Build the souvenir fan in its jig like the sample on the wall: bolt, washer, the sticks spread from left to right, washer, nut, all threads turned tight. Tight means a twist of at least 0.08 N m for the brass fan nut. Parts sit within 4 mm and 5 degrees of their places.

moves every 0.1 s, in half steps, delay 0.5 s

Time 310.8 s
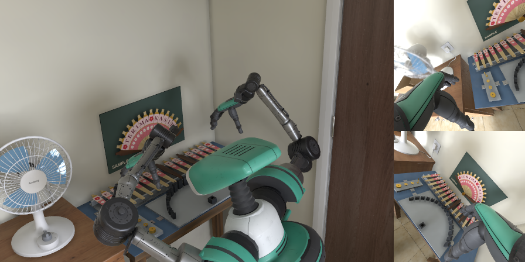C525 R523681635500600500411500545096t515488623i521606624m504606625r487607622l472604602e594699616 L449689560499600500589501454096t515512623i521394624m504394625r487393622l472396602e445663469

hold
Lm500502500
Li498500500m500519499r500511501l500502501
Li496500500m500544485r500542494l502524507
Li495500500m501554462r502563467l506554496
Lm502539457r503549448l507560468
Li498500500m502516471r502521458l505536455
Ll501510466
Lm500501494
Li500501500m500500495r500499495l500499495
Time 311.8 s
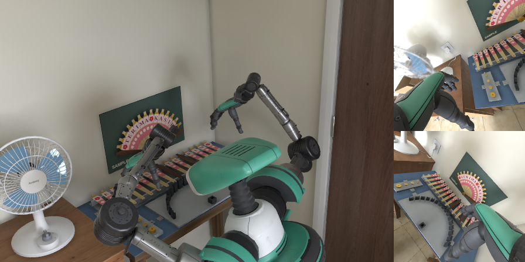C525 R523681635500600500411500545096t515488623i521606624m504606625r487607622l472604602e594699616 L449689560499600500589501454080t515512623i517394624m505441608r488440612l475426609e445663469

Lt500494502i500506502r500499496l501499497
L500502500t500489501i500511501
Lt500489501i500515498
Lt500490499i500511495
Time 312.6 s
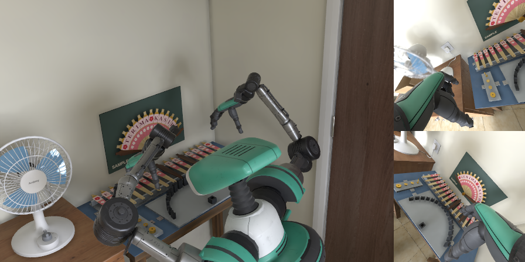C525 R523680635500600500411500545096t515488623i521606624m504606625r487607622l472604602e594699616 L449690560499600500589501454055t515502625i515408625m506456574r490460566l479461560e445663469

Lt501489493i501509499
R501496498 L501496498t501490497i501511499
R504486498e500490500 L504484498t501489499i501506499e497502505
R504472498e503478499 L504472498502500501500i501504500e498498508
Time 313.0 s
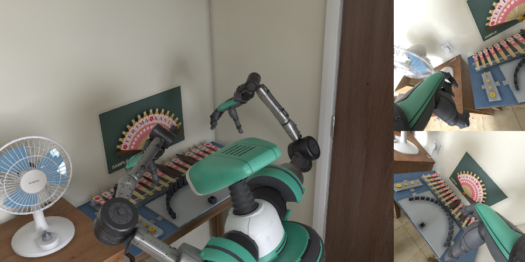C525 R523680635500600500411500545096t515488623i521606624m504606625r487607622l472604602e594699616 L449690560499600500589501454033t516488614i516423609m506456574r490460566l479461560e445663469

R504462498501500503500e503466499 L504462498t500495500i500502500e499490509
R504456498e500460500 L504456498t499505500e502484508
R504456498e503456499 L503456499t500498498i501509497m500500498r500500498l500500498e506478506
R501462498e507456497 L500462500t500501500i500501500m500500501r500500499l500500499e507474504
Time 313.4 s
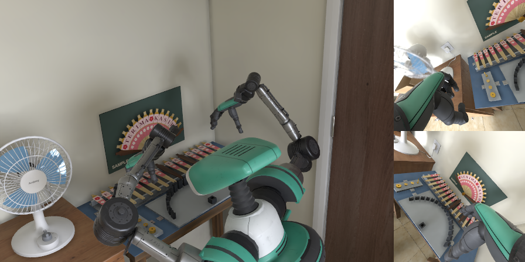C525 R523678635500600500411500545096t515488623i521606624m504606625r487607622l472604602e594698617 L449687560499600500589501454012t517473606i518435608m506456574r490460566l479461560e445663470

R500464500e508458495 L500466500499500502500t501497501i500498501m500500501r500500501l500500501e508472502
R500464500e509458496 L500464500t500498500r500500501l500500501e509472501
R500466500e509460496 L501466498t500498500e507472500
R500468500e509460496 L501466498e508472498
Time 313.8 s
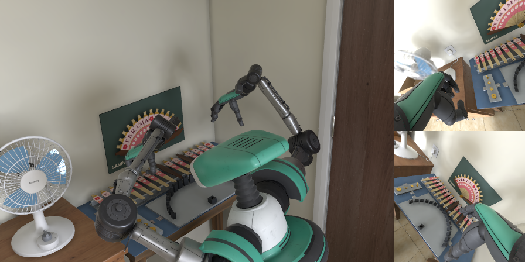C525 R524670635499600500411499545096t515488623i521606624m504606625r487607622l472604602e594690617 L450679559499600501589502454010t517473606i518439607m506456574r490460566l479461559e446660471

R500466500e509458496 L500466500e508472498
R500464500e509458496 L500466500e509472501
R500466500e509460496 L500468500e508472498
R500470500e509462496 L500470500e508472498
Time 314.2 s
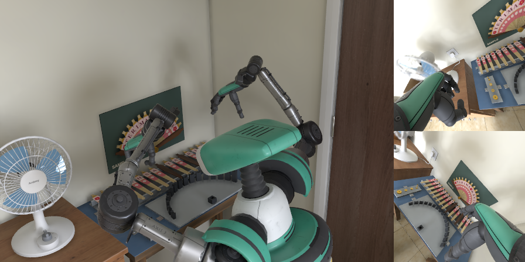C525 R524663635499600500411499545096t515488623i521606624m504606625r487607622l472604602e596681616 L450671559498600500589502454007t517469606i518437608m506457574r490460566l479461560e447654471

R500468500e508462495 L500468500e507474500
R498468499e507460497 L500468500e507474500
R498468499e507462497 L500470500e507474500
R500470500e507464497 L500470500e507474500
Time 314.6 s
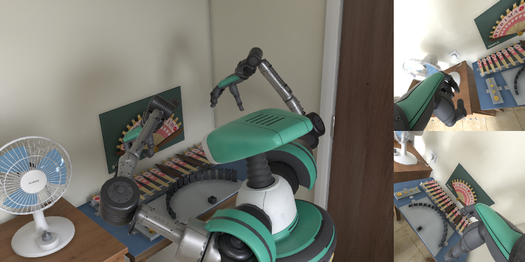C525 R524655635499600500411499545096t515488623i521606624m504606625r487607622l472604602e597673615 L450664559498600500589502454007t517469606i518437608m506457574r490460566l479461560e449648471

R500470500e507464497 L500470500e507476500
R500468500e507462497 L498468499e506476501
R500470500e507462497 L498470499e507476500
R500470500e507464497 L500472500e507474500
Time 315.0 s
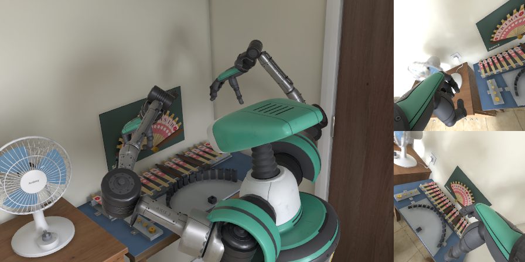C525 R523648635499600500411499545096t515488623i521606624m504606625r487607622l472604602e599664614 L450656559498600500589502453007t517469606i518437608m506457574r490460566l479461560e451642471

R500470500e507462497 L500472500e506476501
R500468500e507460497 L500468500e508474502
R498466499501500498500e507458497 L500466500e508474502
R498468499e507458497 L500468500e508474502
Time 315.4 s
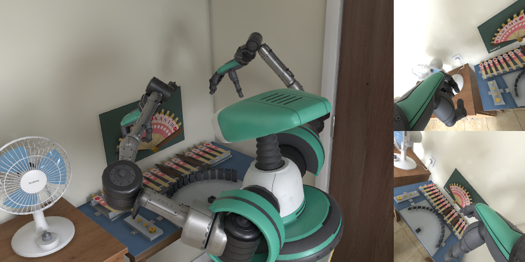C525 R523641635499600500411499545096t515488623i521606624m504606625r487607622l472604602e600657613 L450650559498600500589502454007t517469606i518437608m506457574r490460566l479461560e453637472

R500466500e507458497 L500466500501500498500e507474504
R499464502e507458497 L497466501e507474504
R499464502e507456497 L497466501e507476507
R497466501e507456497 L500466500498500499500e507476507
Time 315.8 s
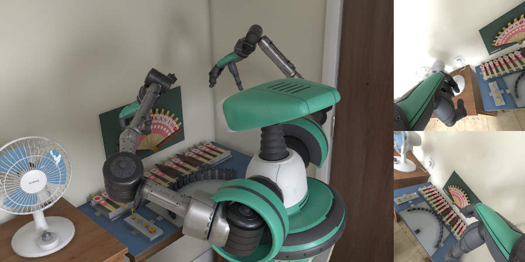C525 R523635635499600500411499545096t515488623i521606624m504606625r487607622l472604602e601648613 L450644559498600500589502454007t517469606i518437608m506457574r490460566l479461560e454632472

R498470499e509460496 L500472500e506480506
R500480500e507470497 L500482500e503490507
R500490500 L497490501e500504507
L497500501e500510507
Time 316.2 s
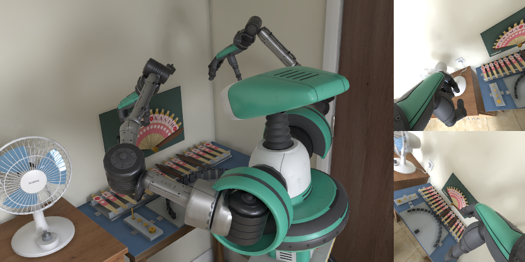C525 R523628635500600500411500545096t515488623i521606624m504606625r487607622l472604602e602639612 L449637559499600501589501454007t517469606i518437608m506457574r490460566l479461560e456626473

hold
hold
hold
hold
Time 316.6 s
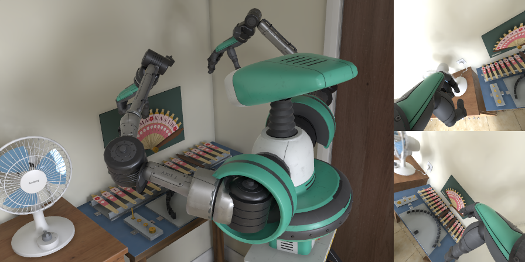C525 R523623635500600500411500545096t515488623i521606624m504606625r487607622l472604602e604633611 L449632559499600500589501454007t517469606i518437608m506457574r490460566l479461560e457624474

R500504500498500499500
R500522504497502498500
R497552512492504498500
R498588518487506494500
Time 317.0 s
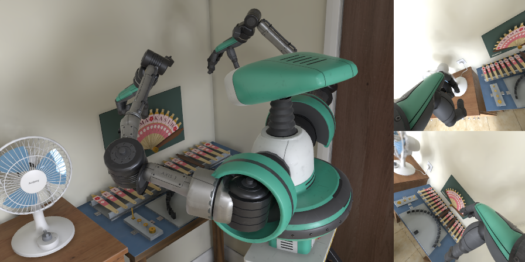C525 R523623635500600500411500545096t515488623i521606624m504606625r487607622l472604602e604633611 L449633560499600500589501454007t517469606i518437608m506457574r490460566l479461560e457625474

R501626517479508492500
R506662509475510492500
R511692493469510490500
R519716469463510491500
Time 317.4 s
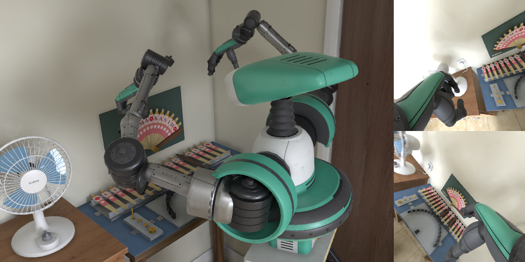C525 R522628636501600497411502546096t515488623i521606624m504606625r487607622l472604602e605635611 L449632560499600500589501454007t517469606i518437608m506457574r490460566l479461560e457625474

R526730438458510493500e548588448
R533732400454512495500
R532720363451512500500
R531698329447514503500
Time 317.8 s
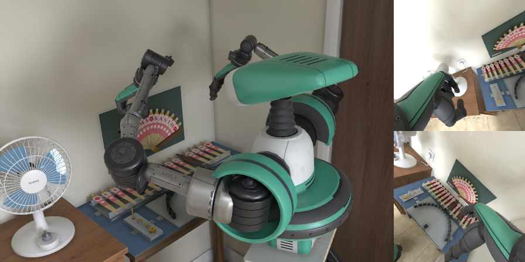C525 R524660637506598479415516550096t515488623i521606624m504606625r487607622l472604602e611647607 L449632560499600500589501454007t517469606i518437608m506457574r490460566l479461560e457625474

R527666303445514506500
R517628288445516509500
R505586288449520511500
R493548297451522512500
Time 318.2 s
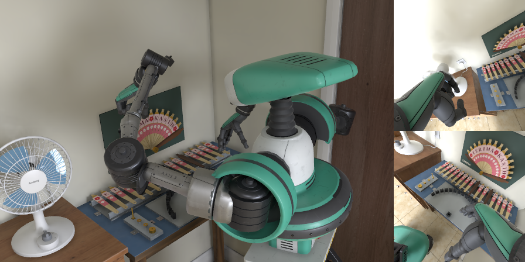C525 R530711612505582443420537547096t515488623i521606624m504606625r487607622l472604602e621664594 L449632560499600500589501454007t517469606i518437608m506457574r490460566l479461560e457625474

R484516319454522514500
R479492347460520515500
R476480378467518512500
R475476410473516509500
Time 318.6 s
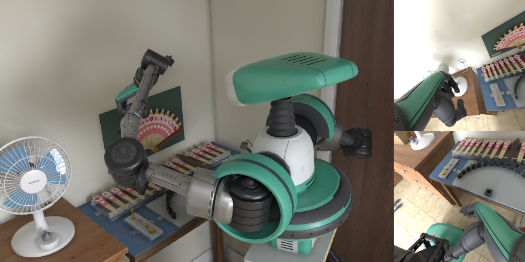C525 R531733573494558419422548541096t515488623i521606624m504606625r487607622l472604602e630676572 L449632560499600500589501454007t517469606i518437608m506457574r490460566l479461560e457625474

R483480440481512507500
R491488469491506504500
R497494489
hold
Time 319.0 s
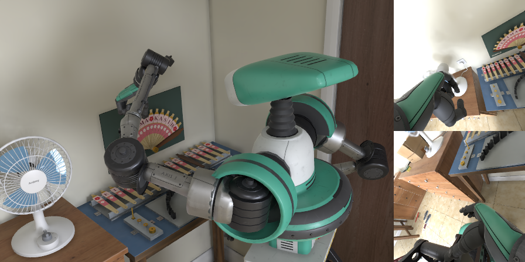C525 R526732540476531408423551537096t515488623i521606624m504606625r487607622l472604602e634680552 L449632559499600500589501454007t517469606i518437608m506457574r490460566l479461560e457625475

R499500502500500500500
hold
R500502500 E503501
E519509
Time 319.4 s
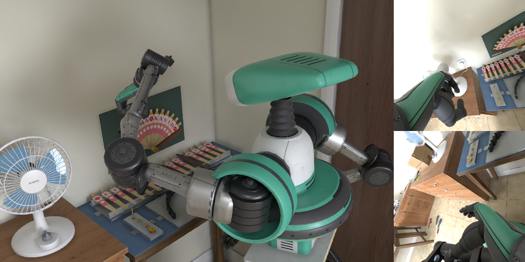C525 R523728532470522407423552537096t515488623i521606624m504606625r487607622l472604602e634680547 L449632560499600500589501454007t517469606i518437608m506457574r490460566l479461560e457625474

E547522
E582537
E614551
E635561
E643565
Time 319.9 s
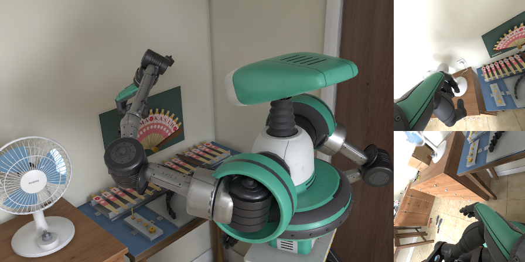C525 R522728532470522407423552537096t515488623i521606624m504606625r487607622l472604602e634680547 L449632560499600500589501454007t517469606i518437608m506457574r490460566l479461560e457625474

E635562
E614552
E581537
hold
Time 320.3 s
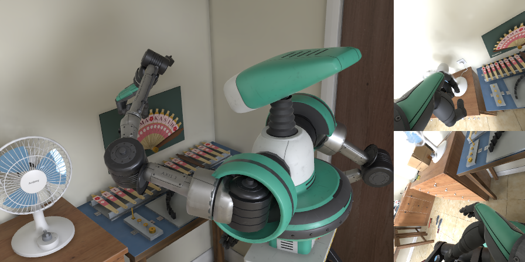C525 R522728532470522407423552537096t515488623i521606624m504606625r487607622l472604602e634680547 L449632560499600500589501454007t517469606i518437608m506457574r490460566l479461560e457625474

hold
hold
hold
hold
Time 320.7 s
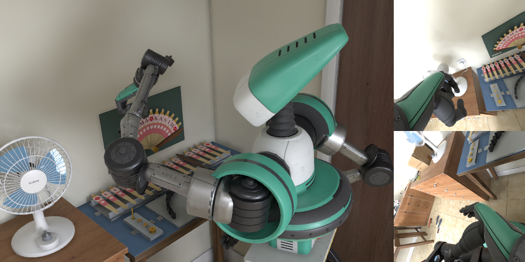C525 R522728532470522407423552537096t515488623i521606624m504606625r487607622l472604602e634680547 L449632560499600500589501454007t517469606i518437608m506457574r490460566l479461560e457625474

hold
hold
B501499498
B506494489
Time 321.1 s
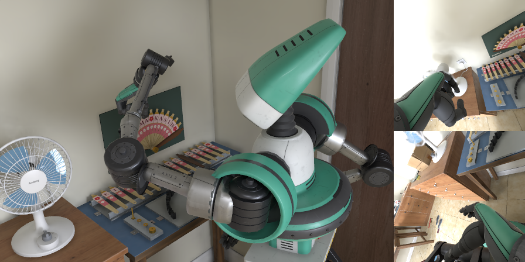C525 R522728532470522407423552537096t515488623i521606624m504606625r487607622l472604602e634680547 L449632560499600500589501454007t517469606i518437608m506457574r490460566l479461560e457625474

B513488477
B521480463
B527473451
B532467440
B536462432
B539459426
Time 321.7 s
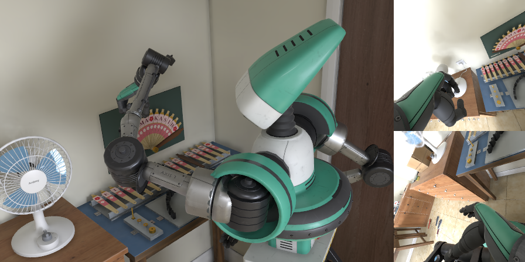C525 R523728535467522408424552540096t515488623i521606624m504606625r487607622l472604602e635680547 L450632564499600501587501451007t517469606i518437608m506457574r490460566l479461560e455625481

B541457422
B542456420
B541456421
B539458425
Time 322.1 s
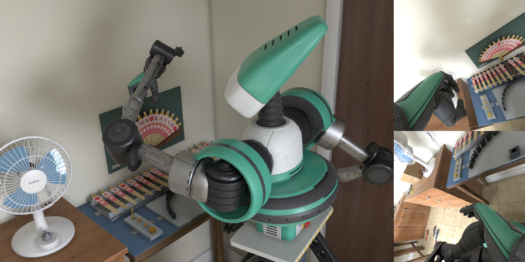C525 R525728558453522415432552551096t515488623i521606624m504606625r487607622l472604602e638680551 L458632599499600500578501437007t517469606i518437608m506457574r490460566l479461560e449625514

B537462431
B533466439
B528472448
B521478460
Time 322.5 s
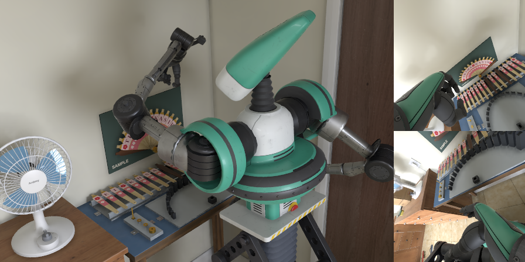C525 R535728587435522428445552565096t515488623i521606624m504606625r487607622l472604602e643680554 L479632642499600500562501421007t517469606i518437608m506457574r490460566l479461560e451625561

B515486473
B507493486
hold
hold
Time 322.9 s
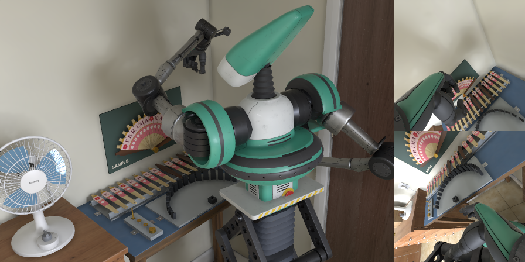C525 R547728609423522440458552574096t515488623i521606624m504606625r487607622l472604602e647680557 L503633673499600500547500412007t517469606i518437608m506457574r490460566l479461560e460625598

hold
hold
hold
hold
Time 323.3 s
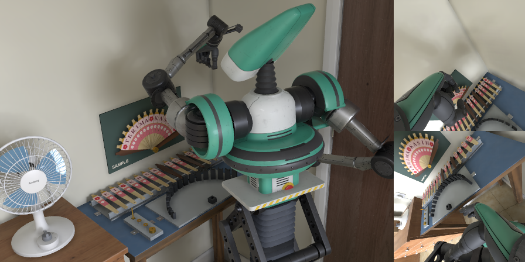C525 R552728614420522445462552576096t515488623i521606624m504606625r487607622l472604602e649680557 L510632680499600500542501409007t517469606i518437608m506457574r490460566l479461560e464625608

hold
hold
hold
hold
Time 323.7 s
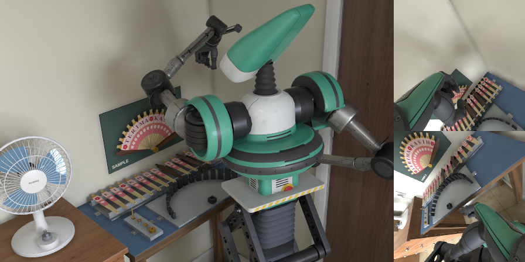C525 R551728613420522445462552576096t515488623i521606624m504606625r487607622l472604602e649680557 L510632680499600500542501409007t517469606i518437608m506457574r490460566l479461560e464625608

hold
L498504501499502498500
L494510499496504498500
L487520497493508495500
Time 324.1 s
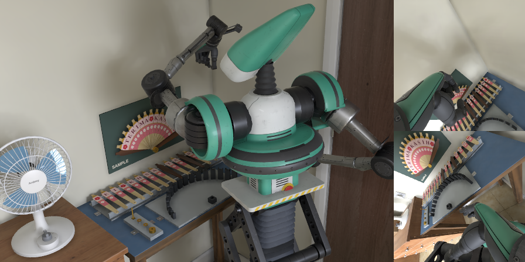C525 R551728613420522445462552576096t515488623i521606624m504606625r487607622l472604602e649680557 L510632680499600500542501409007t517469606i518437608m506457574r490460566l479461560e464625608

L481530495490512490500e483534495
L477538493487516487500e479546494
L471548493484520487500e481552492
L464556490485524484500e476562486
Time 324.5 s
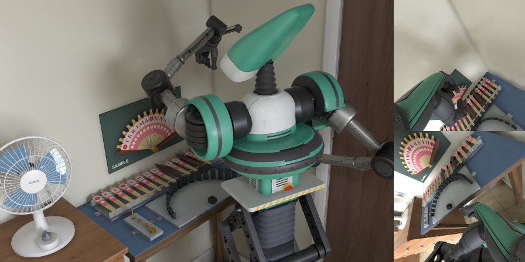C525 R551728613420522445462552576096t515488623i521606624m504606625r487607622l472604602e649680557 L510633680500600499541499409007t517469606i518437608m506457574r490460566l479461560e464625608

L459562484485528481500e470564478
L452576479485530479500e467574472
L446578477487532477500e471582464
L439584472488532476500e472584456
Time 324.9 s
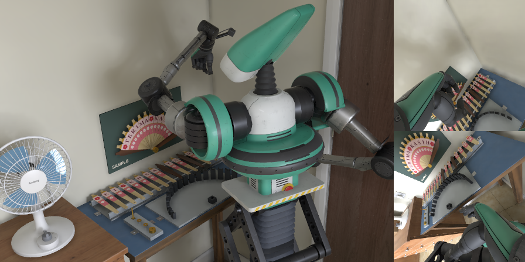C525 R551728613420522445462552576096t515488623i521606624m504606625r487607622l472604602e649680557 L505641678507599490530488405007t517469606i518437608m506457574r490460566l479461560e460634606

L434592463493532475500e473588444
L429596457497530474500e474588433
L425598448500530474500e478584425
L421604440504528476500e482580417
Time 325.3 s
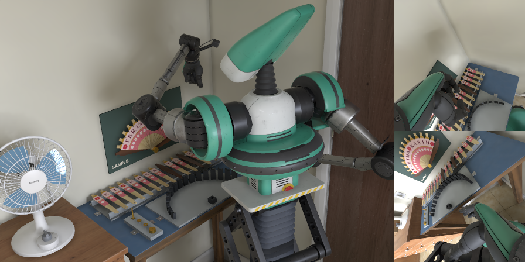C525 R551728613420522445462552576096t515488623i521606624m504606625r487607622l472604602e649680557 L496655675517596477507475403007t517469606i518437608m506457574r490460566l479461560e453649601

L421604430506526479500e484574407
L420600423510524484500e488562402
L421598415513522487500e491554397
L423594411515520490500e494542394
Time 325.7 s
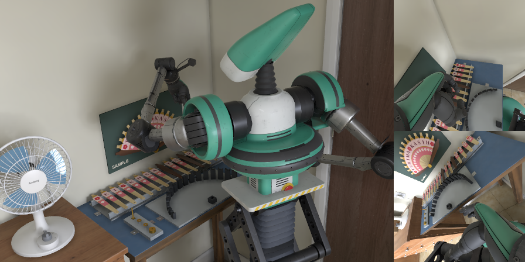C525 R551728613420522445462552576096t515488623i521606624m504606625r487607622l472604602e649680557 L482674666528591468480473406007t517469606i518437608m506457574r490460566l479461560e448667588

L426588405516518495500e497530394
L429576403517518499500e498518396
L434568402518518503500e499508400
L439558405516518507500
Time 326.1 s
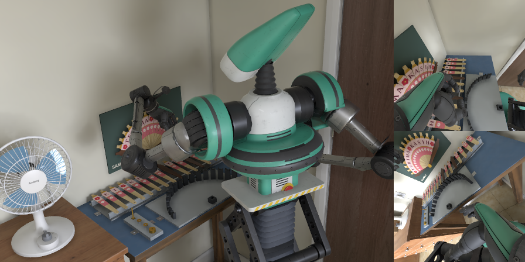C525 R551728613420522445462552576096t515488623i521606624m504606625r487607622l472604602e649680557 L465695651533589469461483409007t517469606i518437608m506457574r490460566l479461560e445681568

L444548409515518509500
L449538415513518510500
L456530423513518513500e499480432
L462522433513516513500e498474440
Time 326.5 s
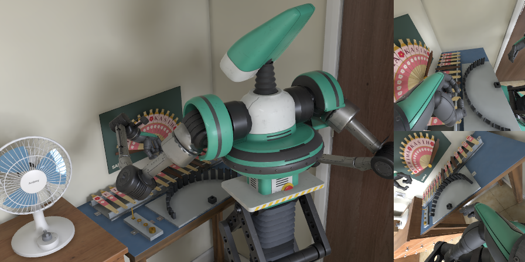C525 R551728613420522445462552576096t515488623i521606624m504606625r487607622l472604602e649680557 L450711632532592477450495414007t517469606i518437608m506457574r490460566l479461560e444685546

L467516440510516512500e497474448
L470510450509516511500e496474460
L477508459508514509500e496478470
L482504468506512508500e498480476
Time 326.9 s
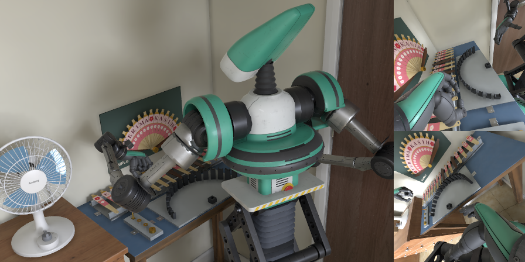C525 R551728613420522445462552576096t515488623i521606624m504606625r487607622l472604602e649680557 L438719615522596484439501421007t517469606i518437608m506457574r490460566l479461560e443682530

L488504476504510505500e499484483
L490502485501508504500e497488490
L495502491e498494494
L497500497501502502500e499498496
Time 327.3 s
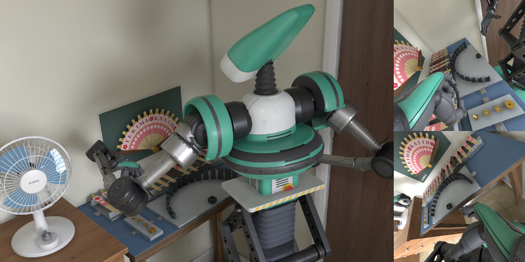C525 R551728613420522445462552576096t515488623i521606624m504606625r487607622l472604602e649680557 L431722604513599489431501428007t517469606i518437608m506457574r490460566l479461560e443677520

hold
hold
hold
L499508496
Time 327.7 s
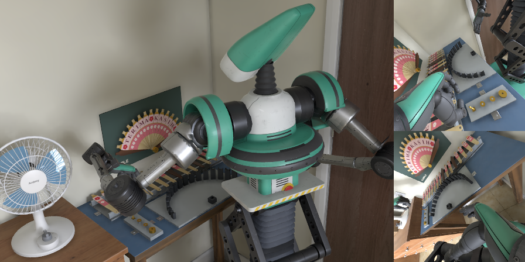C525 R551728613420522445462552576096t515488623i521606624m504606625r487607622l472604602e649680557 L429722601509599490427500432007t517469606i518437608m506457574r490460566l479461560e442675518

L497518493497498500500
L496532488497496500500
L496542485
L495552484500496500500
L494554487
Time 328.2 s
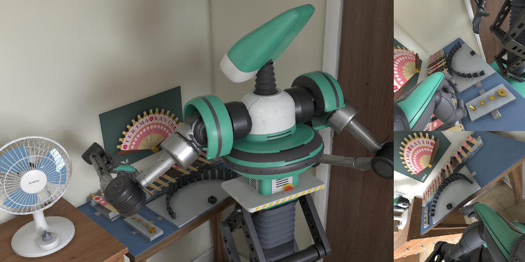C525 R551728613420522445462552576096t515488623i521606624m504606625r487607622l472604602e649680557 L429723600509599491427500432007t517469606i518437608m506457574r490460566l479461560e443675517

L497548493
L500538497
L500526500
L500516500
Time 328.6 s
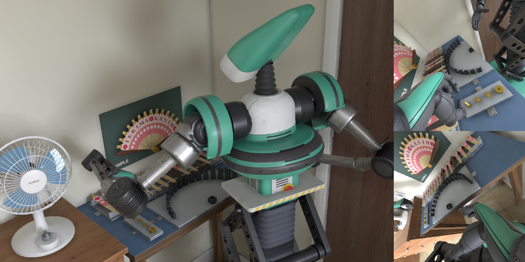C525 R551728613420522445462552576096t515488623i521606624m504606625r487607622l472604602e649680557 L428731598510599490428500430007t517469606i518437608m506457574r490460566l479461560e444677516

L500508500
hold
hold
hold
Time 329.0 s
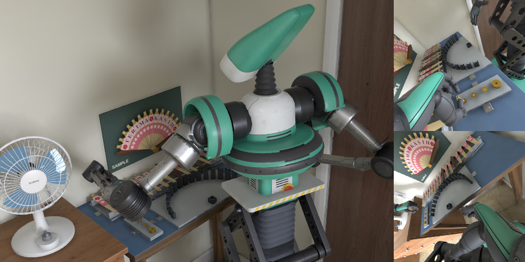C525 R551728613420522445462552576096t515488623i521606624m504606625r487607622l472604602e649680557 L427739597510599490429500430007t517469606i518437608m506457574r490460566l479461560e446680517

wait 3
L499498506
L499498511499502498500
L498496514499504498500
L498496517500504500500
L498496517500504500500
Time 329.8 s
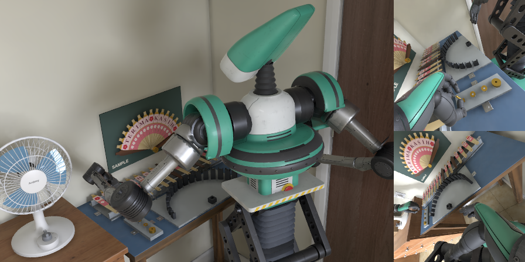C525 R551728613420522445462552576096t515488623i521606624m504606625r487607622l472604602e649680557 L427740597510599490429500430007t517469606i518437608m506457574r490460566l479461560e446680517

L500498513
L501498507500502500500
hold
hold
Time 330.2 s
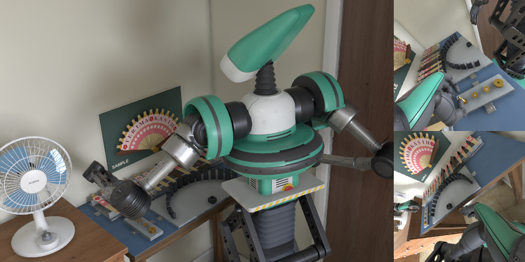C525 R551728613420522445462552576096t515488623i521606624m504606625r487607622l472604602e649680557 L427739599510599489427500431007t517469606i518437608m506457574r490460566l479461560e445680520

hold
hold
hold
hold
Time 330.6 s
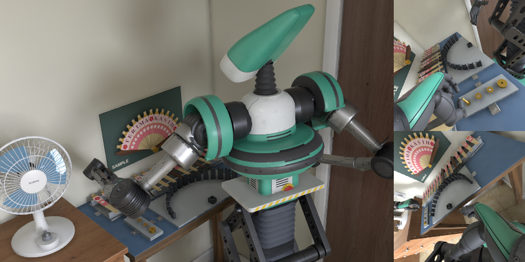C525 R551728613420522445462552576096t515488623i521606624m504606625r487607622l472604602e649680557 L427738601510599489426500432007t517469606i518437608m506457574r490460566l479461560e444681522

L500508500
L500516500
L500526503
L500534503
L501542502
L502544499
L502542499
L500536500
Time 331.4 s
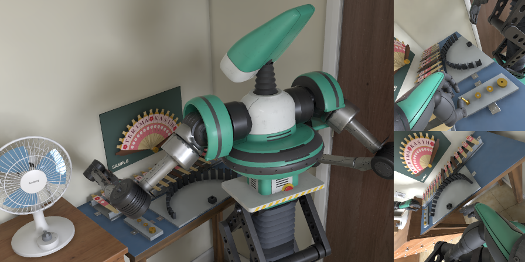C525 R551728613420522445462552576096t515488623i521606624m504606625r487607622l472604602e649680557 L427741601510599489426500432007t517469606i518437608m506457574r490460566l479461560e445682523

L500526500
L500514500
L500506500
hold
